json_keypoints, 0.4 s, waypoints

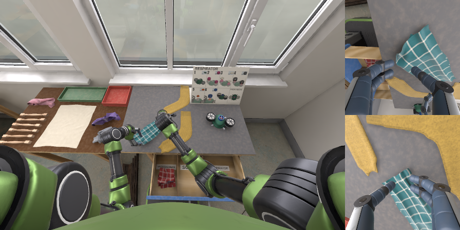R 537 59 828, 23 -3 -97, -94 -25 -21, 30, tips 0 -24 146, 12 23 146, -12 23 146. L 406 219 823, -2 -35 -93, 100 -7 0, 36, tips 0 27 145, 12 -26 147, -12 -26 147. Base. Head 0 57. Camera 102 1 1601, 54 0 -84, 0 -100 0
{"right": {"points": [510.1, 61.6, 945.2, 560.9, 64.7, 833.8, 514.1, 52.3, 823.1], "thumb": [0.0, -23.6, 145.6], "index": [11.5, 23.1, 146.5], "middle": [-11.5, 23.1, 146.2]}, "left": {"points": [409.2, 261.9, 935.3, 434.2, 217.4, 823.2, 378.5, 221.4, 823.1], "thumb": [0.0, 27.1, 145.3], "index": [11.5, -25.7, 146.6], "middle": [-11.5, -26.0, 146.8]}, "base": [0.0, 0.0, 0.000], "head": [0.002, 0.999]}

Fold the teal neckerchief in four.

{"right": {"points": [524.1, 53.5, 962.8, 563.0, 54.3, 846.6, 514.0, 56.2, 840.7], "thumb": [0.0, -23.9, 145.2], "index": [11.5, 23.0, 146.4], "middle": [-11.5, 23.0, 146.2]}, "left": {"points": [462.1, 247.7, 964.1, 479.3, 208.5, 848.5, 425.6, 225.8, 848.4], "thumb": [0.0, 27.8, 145.7], "index": [11.5, -26.0, 146.7], "middle": [-11.5, -26.9, 146.5]}, "base": [-0.1, -0.1, 0.000]}
